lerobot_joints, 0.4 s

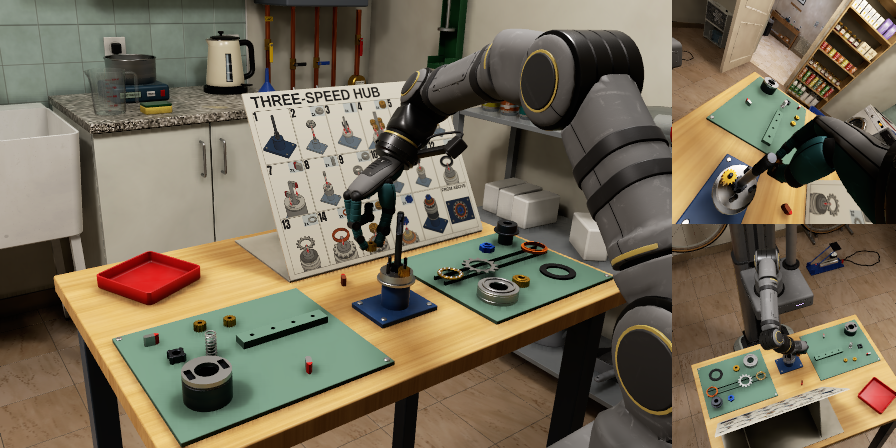R joints 16 39 0 69 35 87 -101, 509 -30 96, -17 2 -99, 16 99 0, 4, tips 13 28 104, 13 51 105, 5 38 54. Torso joints 530. Base. Camera -116 465 422, 77 -54 -36, -56 -83 3
{"j1.pos": 16.5, "j2.pos": 39.2, "j3.pos": -0.1, "j4.pos": 69.3, "j5.pos": 35.4, "j6.pos": 87.3, "j7.pos": -101.2, "grip.pos": 5, "thumb_x.pos": 12.8, "thumb_y.pos": 27.9, "thumb_z.pos": 104.2, "index_x.pos": 13.1, "index_y.pos": 50.9, "index_z.pos": 105.2, "middle_x.pos": 5.1, "middle_y.pos": 37.6, "middle_z.pos": 53.8, "t1.pos": 529.6, "forward.pos": 0.0, "left.pos": 0.0, "turn_left.pos": 0.0}

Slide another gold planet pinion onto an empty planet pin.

{"j1.pos": 19.4, "j2.pos": 40.4, "j3.pos": -0.7, "j4.pos": 69.1, "j5.pos": 34.2, "j6.pos": 89.3, "j7.pos": -105.1, "grip.pos": 0, "thumb_x.pos": 12.7, "thumb_y.pos": 35.4, "thumb_z.pos": 102.5, "index_x.pos": 13.9, "index_y.pos": 43.9, "index_z.pos": 103.5, "middle_x.pos": 5.1, "middle_y.pos": 37.6, "middle_z.pos": 53.6, "t1.pos": 529.6, "forward.pos": 0.0, "left.pos": 0.1, "turn_left.pos": 0.0}
